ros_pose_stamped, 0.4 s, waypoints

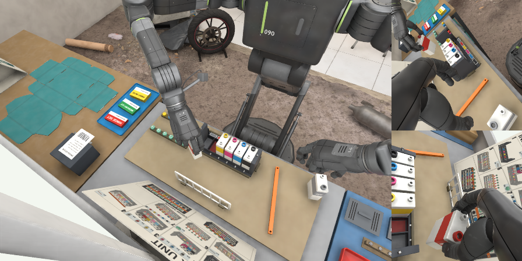R 501 -94 151, 0 0 -100, 55 84 0, 49, tips 15 14 124, 24 78 125, 6 79 126, -10 40 58, -21 40 52. L 422 258 202, 0 0 -100, 9 100 0, 64, tips 15 -7 124, 24 -86 125, 6 -86 125, -10 -40 66, -22 -39 60. Base. Camera 787 156 772, -44 -35 -83, -53 84 -8
right_pose: {position: {x: 0.5009, y: -0.0939, z: 0.1508}, orientation: {x: 0.287, y: 0.958, z: 0.002, w: 0.001}}
right_gripper: {position: 0.0493}
right_thumb: {thumb_x: 0.0149, thumb_y: 0.0141, thumb_z: 0.1243}
right_index: {index_x: 0.0239, index_y: 0.0783, index_z: 0.1253}
right_middle: {middle_x: 0.0065, middle_y: 0.0786, middle_z: 0.1256}
right_ring: {ring_x: -0.0096, ring_y: 0.0402, ring_z: 0.0580}
right_little: {little_x: -0.0213, little_y: 0.0405, little_z: 0.0524}
left_pose: {position: {x: 0.4219, y: 0.2578, z: 0.2017}, orientation: {x: 0.047, y: 0.999, z: 0.000, w: 0.000}}
left_gripper: {position: 0.0642}
left_thumb: {thumb_x: 0.0153, thumb_y: -0.0070, thumb_z: 0.1243}
left_index: {index_x: 0.0241, index_y: -0.0861, index_z: 0.1253}
left_middle: {middle_x: 0.0060, middle_y: -0.0861, middle_z: 0.1253}
left_ring: {ring_x: -0.0101, ring_y: -0.0401, ring_z: 0.0663}
left_little: {little_x: -0.0217, little_y: -0.0387, little_z: 0.0599}
base: {forward: 0.0000, left: 0.0000, turn_left: 0.000}

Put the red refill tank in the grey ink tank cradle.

right_pose: {position: {x: 0.4716, y: -0.0809, z: 0.1955}, orientation: {x: 0.453, y: 0.892, z: -0.004, w: 0.002}}
right_gripper: {position: 0.0347}
right_thumb: {thumb_x: 0.0163, thumb_y: 0.0340, thumb_z: 0.1213}
right_index: {index_x: 0.0226, index_y: 0.0694, index_z: 0.1246}
right_middle: {middle_x: 0.0065, middle_y: 0.0695, middle_z: 0.1240}
right_ring: {ring_x: -0.0097, ring_y: 0.0415, ring_z: 0.0569}
right_little: {little_x: -0.0212, little_y: 0.0408, little_z: 0.0518}
left_pose: {position: {x: 0.4218, y: 0.2581, z: 0.2021}, orientation: {x: 0.047, y: 0.999, z: 0.000, w: 0.000}}
left_gripper: {position: 0.0643}
left_thumb: {thumb_x: 0.0154, thumb_y: -0.0071, thumb_z: 0.1244}
left_index: {index_x: 0.0241, index_y: -0.0863, index_z: 0.1253}
left_ring: {ring_x: -0.0102, ring_y: -0.0403, ring_z: 0.0655}
left_little: {little_x: -0.0214, little_y: -0.0387, little_z: 0.0599}
base: {forward: -0.0001, left: 0.0001, turn_left: 0.000}
